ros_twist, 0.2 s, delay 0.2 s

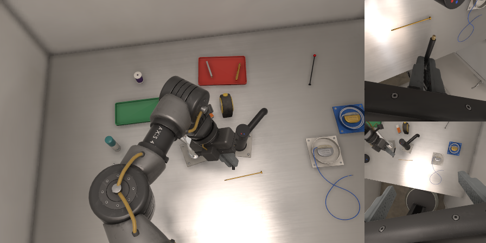R 476 -24 600, 32 19 -93, 50 -86 0, 110. L 531 265 157, -31 -51 -80, -5 -83 55, 7. Base. Camera 324 313 976, 36 10 -93, 6 -99 -9

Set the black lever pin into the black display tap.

right_twist: {linear: {x: 0.000, y: 0.000, z: 0.000}, angular: {x: 0.00, y: 0.00, z: 0.00}}
right_gripper: {position: 0.110}
left_twist: {linear: {x: 0.030, y: -0.007, z: -0.020}, angular: {x: -0.02, y: -0.02, z: -0.02}}
left_gripper: {position: 0.000}
cmd_vel: {linear: {x: 0.000, y: 0.000}, angular: {z: 0.00}}
